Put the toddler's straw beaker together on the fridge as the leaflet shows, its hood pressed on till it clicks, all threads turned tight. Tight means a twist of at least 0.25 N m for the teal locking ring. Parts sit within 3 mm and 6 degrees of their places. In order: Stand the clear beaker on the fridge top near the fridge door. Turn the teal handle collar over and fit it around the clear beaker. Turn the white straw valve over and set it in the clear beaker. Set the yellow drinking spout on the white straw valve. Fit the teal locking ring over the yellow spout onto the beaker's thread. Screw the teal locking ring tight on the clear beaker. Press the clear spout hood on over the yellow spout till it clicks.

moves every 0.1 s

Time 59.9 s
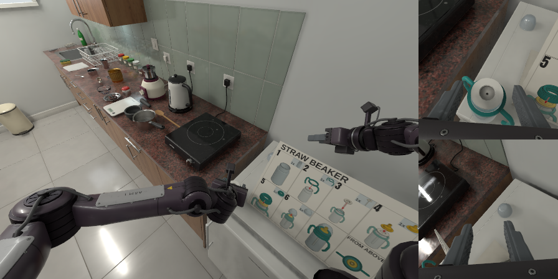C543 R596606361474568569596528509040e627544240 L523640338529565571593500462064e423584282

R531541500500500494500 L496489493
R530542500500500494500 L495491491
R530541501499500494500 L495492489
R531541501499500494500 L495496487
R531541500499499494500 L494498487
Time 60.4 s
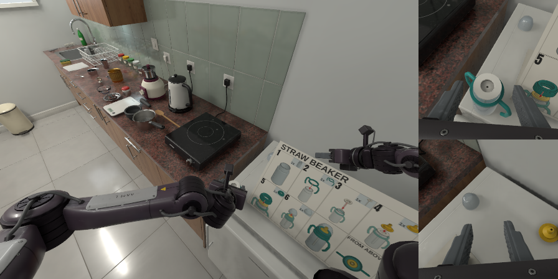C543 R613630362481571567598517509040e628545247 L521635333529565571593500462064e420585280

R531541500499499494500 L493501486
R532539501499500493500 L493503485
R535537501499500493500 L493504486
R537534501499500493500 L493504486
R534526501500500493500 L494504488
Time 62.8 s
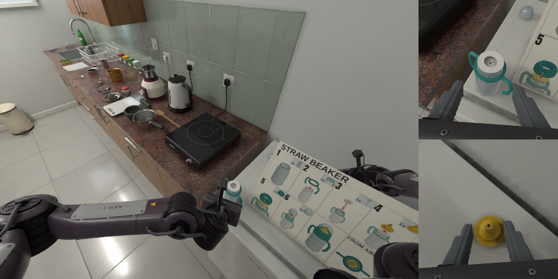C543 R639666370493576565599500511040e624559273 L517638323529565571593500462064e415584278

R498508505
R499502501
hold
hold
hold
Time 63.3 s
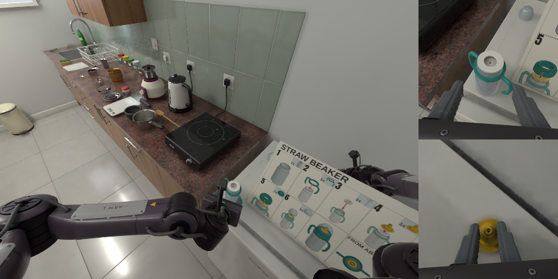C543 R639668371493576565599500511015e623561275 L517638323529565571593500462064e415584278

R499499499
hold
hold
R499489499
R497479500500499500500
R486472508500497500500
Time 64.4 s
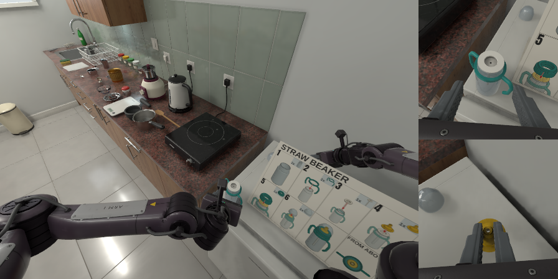C543 R619649383484576564597500524013e625557272 L517638323529565571593500462064e415584278

R456469516500491500500
R456468514500491500500
R456467512500490500500
R456467509500490500500
R456466506500490501500
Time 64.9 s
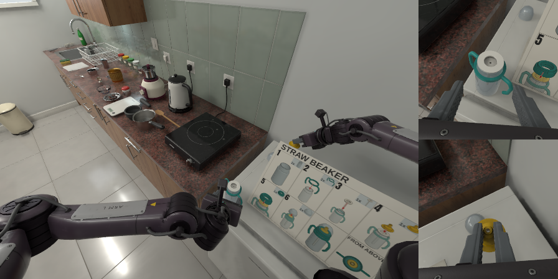C543 R595632390473576560591500541013e623557276 L517638323529565571593500462064e415585278

R456465503500489501500e496497512
R456466498500488500500e495495511 Le501500500
R455467493500488500500
R455469487500488500500
R454472481500487500500
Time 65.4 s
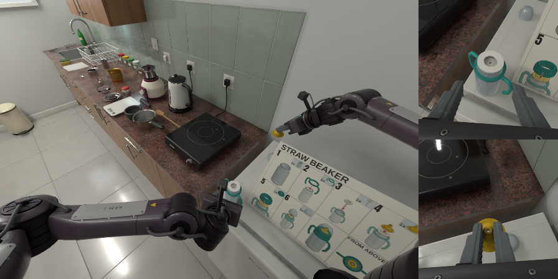C543 R571615388461575552580500560013e622555280 L517638323529565571593500462064e415585277

R455478473500486500500
R457485466500486500500
R461494460500486500500
R466503456500486500500
R471511454500487501500
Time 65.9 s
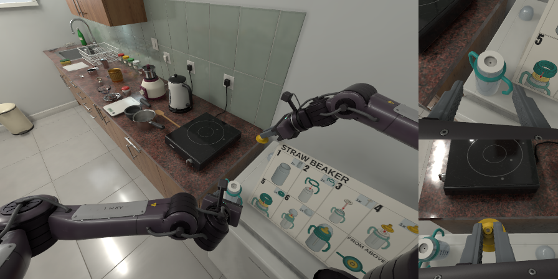C543 R550609370449576541562499579013e623555276 L517638323529565571593500462064e415585278

R475518453500489501500
R479524454500490500500
R482528455500491500500
R484530456500491500500
R487531458500492500500
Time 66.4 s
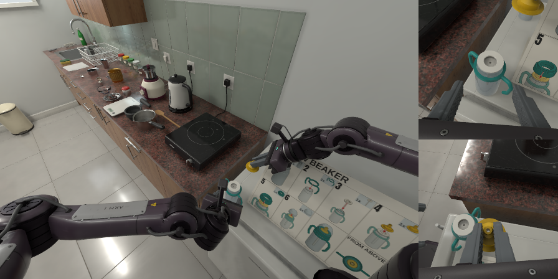C543 R539623345442576530546499589013e627554267 L517638323529565571593500462064e415585278

R490528465499494500500
R493522474500496500500
R497512486500498500500
R499503494
hold
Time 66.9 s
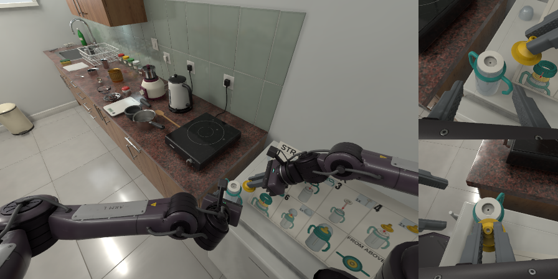C543 R536633334440576526540500592013e627553265 L517638324529565571593500462064e415585278

hold
R488503504500499500500
R476507510
R470513513501500499500
R471517512501500499500
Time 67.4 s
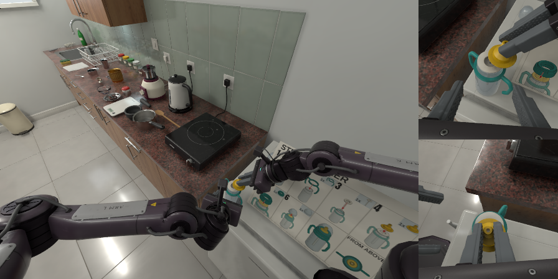C543 R526638338440576526539500592013e624557275 L517638324529565571593500462064e415585278

R482514506
R495508500501500500515
R501503497
hold
hold
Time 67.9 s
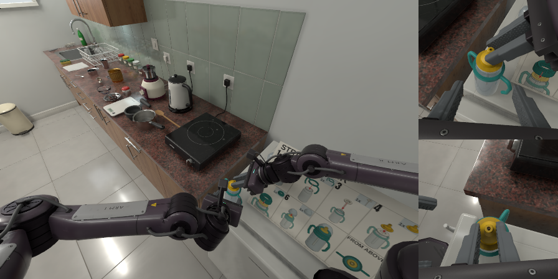C543 R524641339440576526539499592027e622559280 L517638323529565571593500462064e415585278

hold
hold
R499499499
hold
hold
R503490497
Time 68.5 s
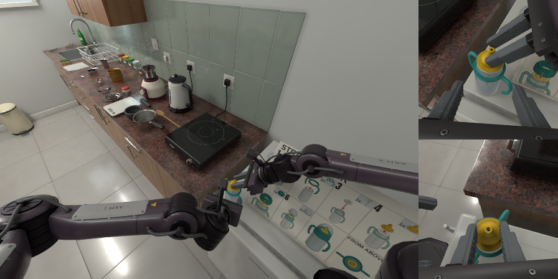C543 R524641339440576526539499592028e622559280 L517638323529565571593500462064e415585278

R507480496
R512472494
R517467493499500499540
R524464493498500498540
R531465495498500496540e507494475
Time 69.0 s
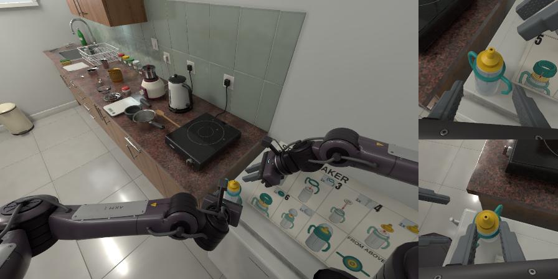C543 R534624337442577525539499592028e626554269 L517638323529565571593500462064e415585278

R536468496498500495540e506497476
R540470497498500495540e505500478
R542472498497500495539
R544474498497501495500
R546477498497501494500
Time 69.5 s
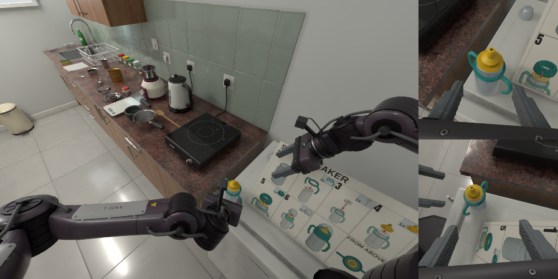C543 R557609336450583523540499592080e629553256 L517638324529565571593500462064e415585278

R547479499497500494500
R548482500497500494500
R549485500497500493500e499492501
R550489501496500493500e499485504
R550492501496500492500e498483507
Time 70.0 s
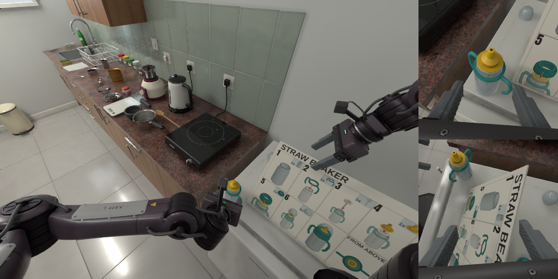C543 R584601337460590518540500591080e629549253 L517638324529565571593500462064e415585278

R547496501496500492500e498480506
R543499502497501493500e496477507
R544503502496501492500e495476510
R548507503496501490500e494479516
R548514504495501489500e494483519
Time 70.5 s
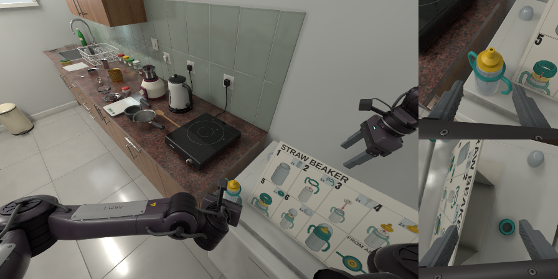C543 R610603340475596511541500591080e626537257 L517638324529565571593500462064e415585278

R546523504494501487500e493486523
R536532505494501486500e492489525
R523540505495501487500e491492528
R512545505496501489500e492498527
R504548504497500491500e494506526
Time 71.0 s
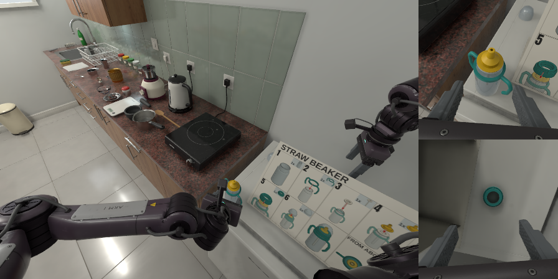C543 R625623343497600501543501590080e622531269 L517638323529565571593500462064e415585278

R500550503498500495500e498518522
R499550504
R499548503
R500544502e495515518
R500540502e489502523
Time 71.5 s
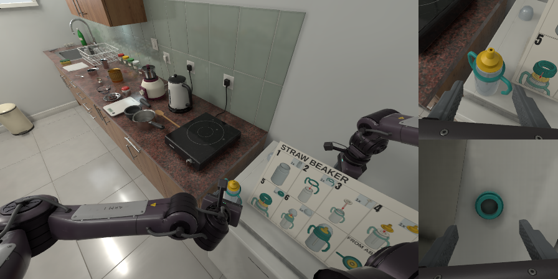C543 R625650346499600499543501590080e620541280 L517638323529565571593500462064e415585278

R498535502e486499526
R497529502
R498517500
hold
hold
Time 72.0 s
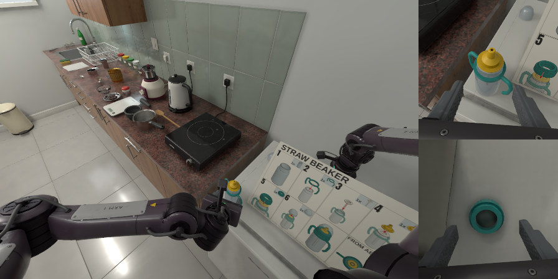C543 R625661347499600500543501590080e616543288 L517638323529565571593500462064e415585277

hold
hold
R499499498
R499499498500497499500 L499500501
R500498498501490499500 L498500502
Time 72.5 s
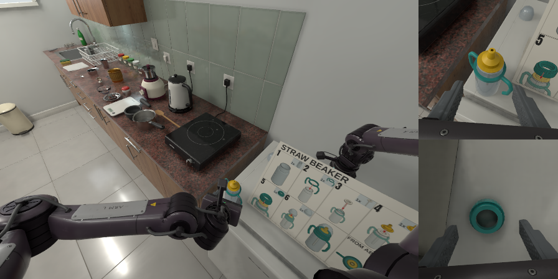C543 R624661347500600500539500592080e616542288 L517638324529565571593500462064e415585278

R500497497501485500500 L497500504
R500497497500484500500 L495501506
R499498497500484499500 L495501507
R499498497500483500500 L495501508
R499498498500483500500 L495501507
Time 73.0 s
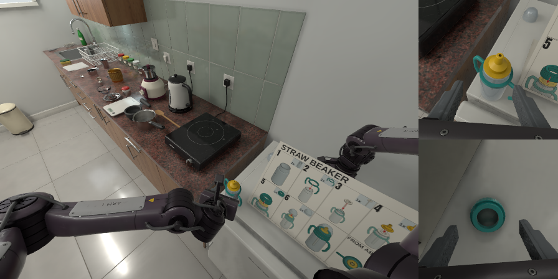C543 R625660346500600500509500600080e615540289 L515639328529565571593500463064e414583278

R500498498500484499500 L496501505
R500498497500487500500 L497501503
hold
R499498498501498500500
hold
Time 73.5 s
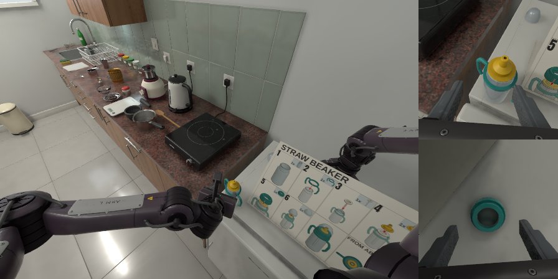C543 R625660346500600501493499600080e614538289 L514640330529565571593500462064e413582278

hold
R500507498
R500515498499501500500
R500520498
R499521499e490511516
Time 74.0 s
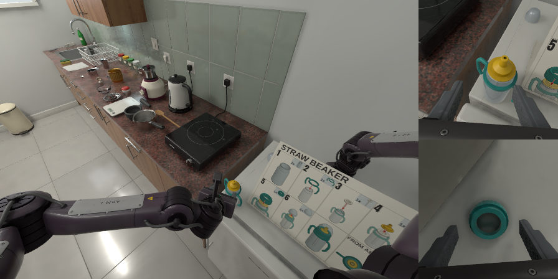C543 R625668346500600499494501600080e613542293 L514640330529565571593500462064e413582278

R499520498e491511514
R499517498501500500460e492511512
R499510499501500500460e493508510
R500503498500500500460e494502507
hold
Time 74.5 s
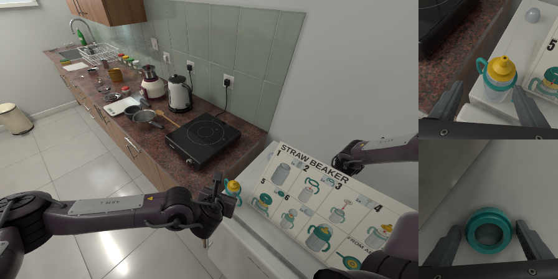C543 R625675346500600500494500600064e609545298 L514640329529565571593500462064e413582278

R499498499500500500460
R499498499500500500460
R499498499501500500490
R499498498501500500490
R500498498500500500490
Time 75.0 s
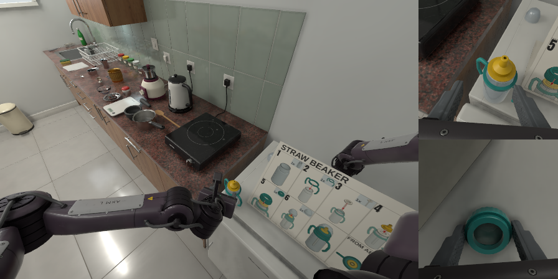C543 R625674346500600500494500600060e609545298 L514640330529565571593500462064e413582278

hold
hold
hold
R499489499 L500501499501502499506
R498477499 L500503499502504499500
R495464503 L499503499503505498500
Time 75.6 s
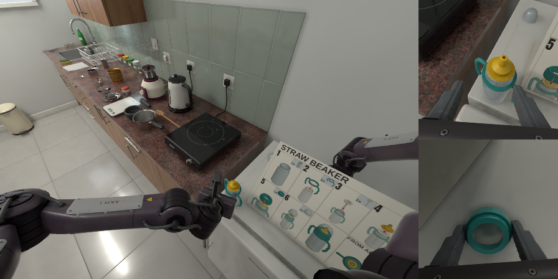C543 R625670346500600500494500600059e610542296 L514641330531564571592500460064e412580278

R493455507 L499504499503505498500
R490450511 L499504499503505498500
R488450512 L499504500503504498500
R486449510 L499504500502504498500
R484449506500499500500 L499503499502505498500
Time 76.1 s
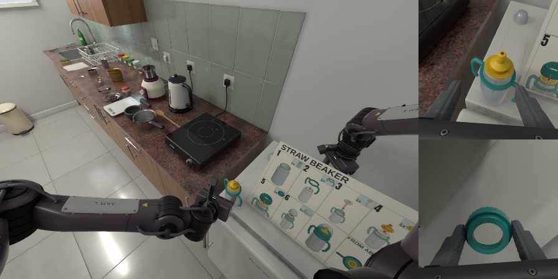C543 R619644352500600500494500600059e608526291 L515643330540559571588499452070e411574279

R482449502 L499503499503505497500
R480449499499499500500 L499503499503504497500
R478450497499498500500e489475489 L499504499503504498500
R475452496500497500500e489477488 L499504499503505498500
R471454495500497500500e488477488 L500504499502505498500
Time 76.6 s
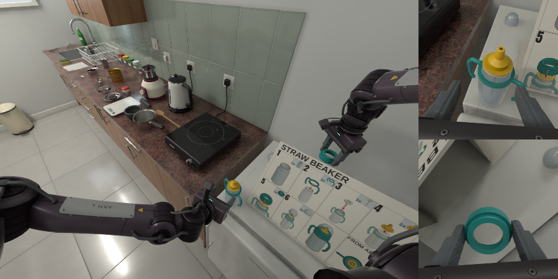C543 R608617353500600501490499600059e603510283 L514646330548553570583498444070e410572280

R468457494499498500500e486479490 L499504499502504498500
R462462493499497500500e488483492 L499504499503504498500
R457469492500496500500e494491494 L499504499503505498500
R452482492500496500500e501501500 L500503499503505498500
R449495491499496500500e502507508 L500503499503504498500e498507497
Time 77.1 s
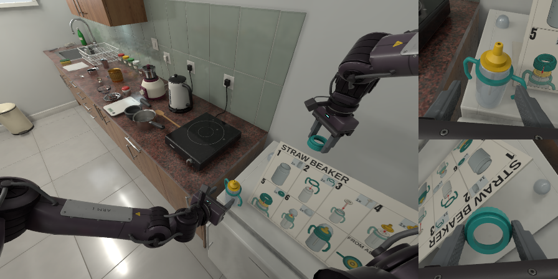C543 R587599349500600500484500599059e600503277 L515648331556548568578498437070e410572280

R450507492499495500500 L500504499502504498500e496509495
R451517492500496501500 L499504499502504498500e495510494
R453525492500496501500e496511522 L498504500503505498500e496510494
R455528492501496501500e496516527 L499504499503505498500e496510494
R457531493501496500500e490514529 L500503499503504497500e497510494
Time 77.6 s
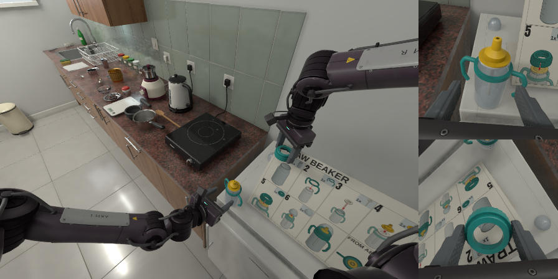C543 R561609345500600500476501597059e598508287 L515651331563543565572498431070e408578276

R459533492500496500500e486516531 L500504499503504497500e497510494
R458533492500496501500e485520532 L499504499503505498500e497509495
R458532493500497501500e483523532 L498503499502505498500e497508494
R457530493501497500500e476519531 L499503498502504498500
R457527492501496500500e469514528 L499504498503504498500e499509495
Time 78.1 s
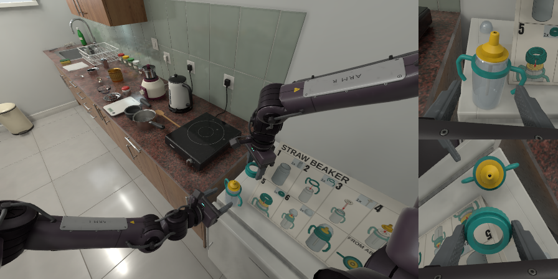C543 R538628341501600500470501595059e588517303 L515653331570537561566499425070e406582273

R461520493500496501500e472512523 L499504499503505498500e500508496
R469513494500497501500e481515518 L499503499502504498500
R483506496e491512510 L500501499
L501500498501501500500
hold
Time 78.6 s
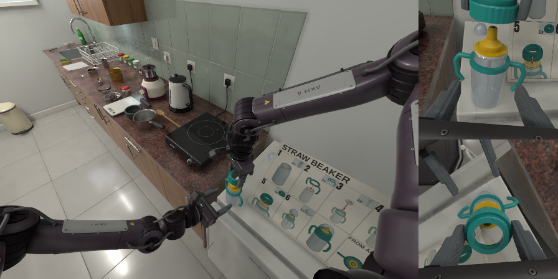C543 R525634339500600500466500594059e581522310 L515654331574534558562500421070e407584272

L500499499
hold
hold
hold
L500500500
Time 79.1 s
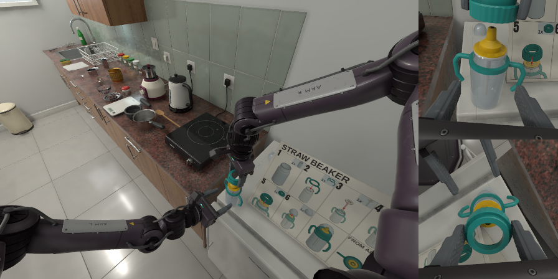C543 R525634339500600500466500594059e581522310 L515654331574534558561500421070e406584272

hold
hold
L499499498
hold
R499505498 L503500501
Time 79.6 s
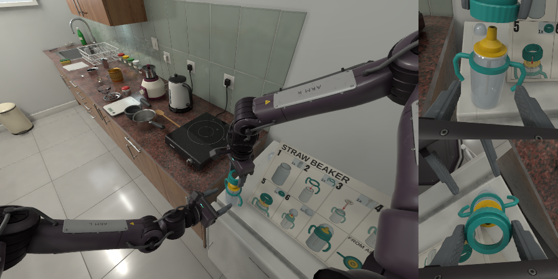C543 R525634339500600500466500594059e581522310 L515655331574534558561500421070e406585272

R498516498 L509502506500500499500
R498524498 L514505510
R499527499 L517507513
R500522499 L518507513
R500513499 L518507512
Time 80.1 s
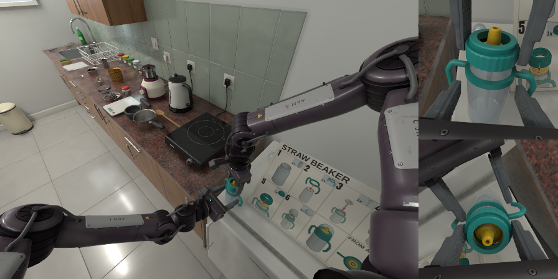C543 R525647339500600499466501594059e577528314 L523658338575533558561499421070e415589275

R499505498 L514505509
hold
R500500498 L500499499500499500500
hold
L499499499500500500460
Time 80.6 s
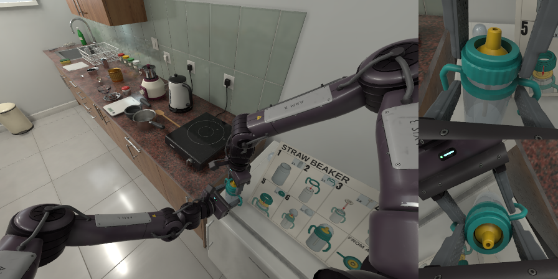C543 R525647339500600500466500594059e577529315 L526659340574533558562499422070e419590276

L499500499500500500460
L500499499500500500460
L500499499500500500460
R499500498 L500499498500500500490
L500499498500500500490
L500499498500500500490
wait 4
R499501499
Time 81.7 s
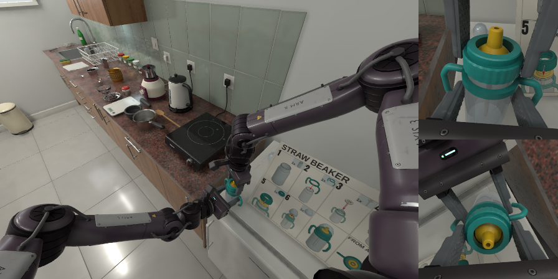C543 R525647339500600500466500594059e576529315 L526659340574533558562499422059e419590276

R499502499500503500500
R499502499500522500500
R499503499500542500500e507514503
R499502499500551500500
R499502499500553500500e501507502
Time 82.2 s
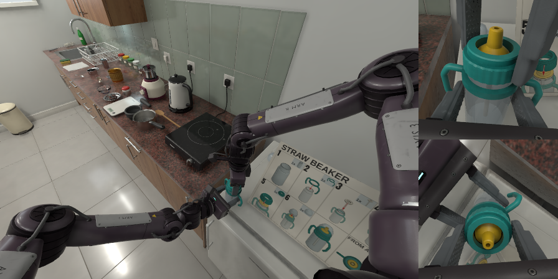C543 R525648339500600499517501599059e579533315 L526660340574533558562499422059e419591276

R499502499500553500500e496502502
R499502499500553500500e497502502
R499502499500553500500e497502502
R499502499500554500500e496503502
R499502499500553500500e496503502
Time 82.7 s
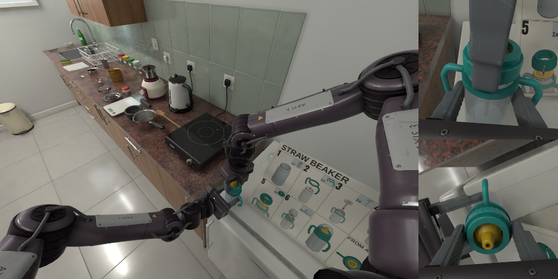C543 R525648339500600500592500539059e579533315 L526660340574533559562499422059e419591276

R499502499500553500500e496503502
R499501499500553500500e496503502
R499501499500553500500e496503502
R499501499500553500500e496502502
R500501499500553500500e496503502
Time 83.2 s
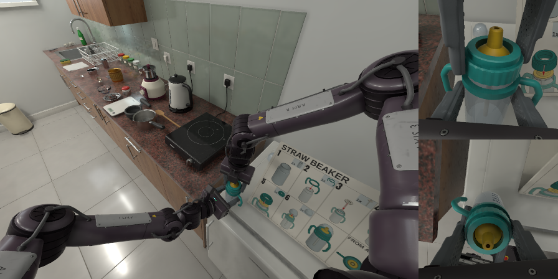C543 R525648339500600500583500444059e579533315 L526660340574533559562499422059e419591276

R500501499500553500500e496503502
R500501499500554500500e496503502
R500501499500554500500e496502502
R500501499500553500500e496503502
R500500499500553500500e496503502
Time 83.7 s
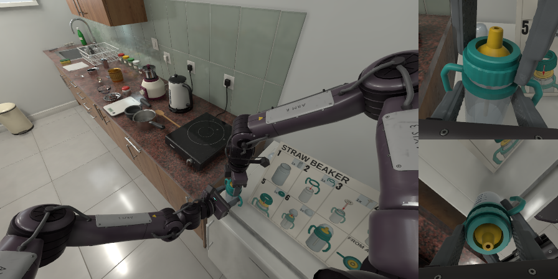C543 R525648339500600500498500400059e579533315 L526660340574533559562499422059e419591276

R499500499500553500500e496502502
R499500499500553500500e496502502
R499500499500553500500e498500501
R499500499500553500500e498501501
R499500499500549500500e499501501
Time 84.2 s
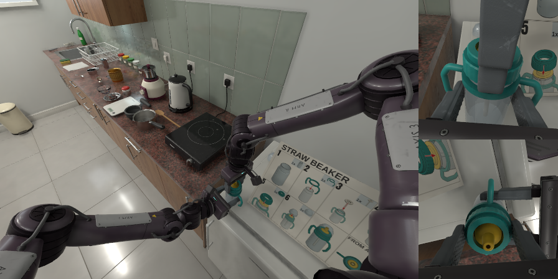C543 R525648339500600500414500448059e579533315 L526659340574533558562499422059e419591276

R499500499500530500500
R499500499500511500500
hold
hold
R499500499500499500511
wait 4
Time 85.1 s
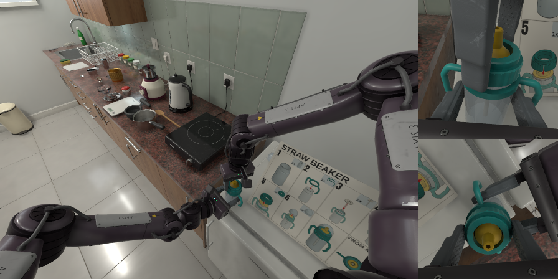C543 R525648339500600500404500473059e579533315 L526659340574533558562499422059e419591276

hold
hold
hold
R499499498500496500500
R499498498500478500500
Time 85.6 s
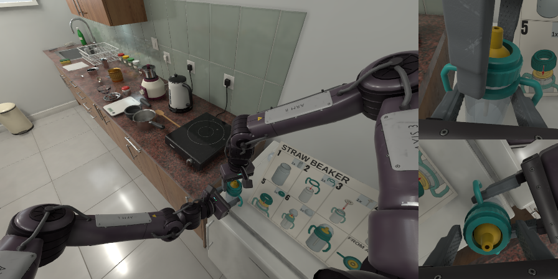C543 R525649339500600500406500467070e579533315 L526659340574533558562499422059e419591276

R500498499500458500500
R500499499500449500500
R499499499500448500500
R499499498500448500500e494497501
R500499498500448500500e500502501
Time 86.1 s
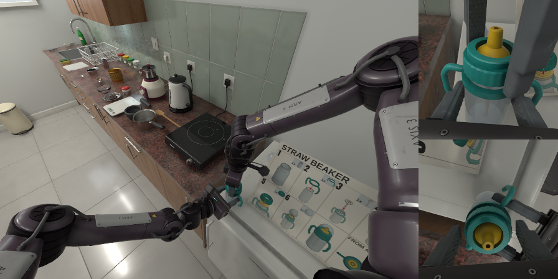C543 R525648339500600500473500404070e575528315 L526660340574533558562499422059e419591276

R500499499500448500500e499502501
R500499499500447500500e498501501
R499499499500447500500e498501501
R499499498500448500500e498501501
R499499498500448500500e498501501
